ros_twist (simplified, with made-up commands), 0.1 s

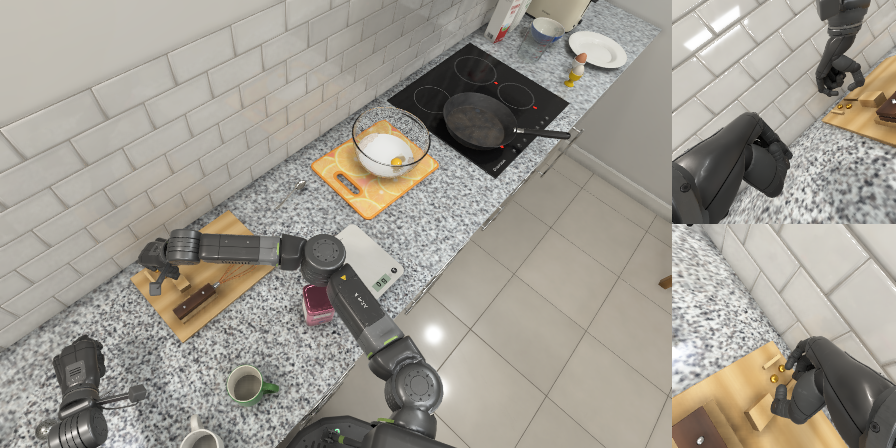R 680 -335 60, 1 0 -100, 100 -3 1, 14, tips 17 27 106, 17 67 107, 7 43 74, -10 40 66, -22 39 59. L 700 -115 100, 34 -37 -87, -59 63 -50, 0, tips 21 -44 80, 17 -47 124, 6 -44 75, -10 -40 66, -22 -38 60. Base. Camera 211 -42 1046, 8 -52 -85, -95 -30 10

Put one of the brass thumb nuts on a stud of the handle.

right_twist: {linear: {x: 0.005, y: -0.006, z: -0.015}, angular: {x: -0.01, y: -0.01, z: -0.63}}
right_gripper: {position: 0.013}
right_thumb: {thumb_x: 0.000, thumb_y: 0.000, thumb_z: 0.000}
right_index: {index_x: 0.000, index_y: 0.000, index_z: 0.000}
right_middle: {middle_x: 0.000, middle_y: 0.000, middle_z: 0.000}
right_ring: {ring_x: 0.000, ring_y: 0.000, ring_z: 0.000}
right_little: {little_x: 0.000, little_y: 0.000, little_z: 0.000}
left_twist: {linear: {x: 0.000, y: 0.000, z: 0.000}, angular: {x: 0.00, y: 0.00, z: 0.00}}
left_gripper: {position: 0.000}
left_thumb: {thumb_x: 0.000, thumb_y: 0.000, thumb_z: 0.000}
left_index: {index_x: 0.000, index_y: 0.000, index_z: 0.000}
left_middle: {middle_x: 0.000, middle_y: 0.000, middle_z: 0.000}
left_ring: {ring_x: 0.000, ring_y: 0.000, ring_z: 0.000}
left_little: {little_x: 0.000, little_y: 0.000, little_z: 0.000}
cmd_vel: {linear: {x: 0.000, y: 0.000}, angular: {z: 0.00}}
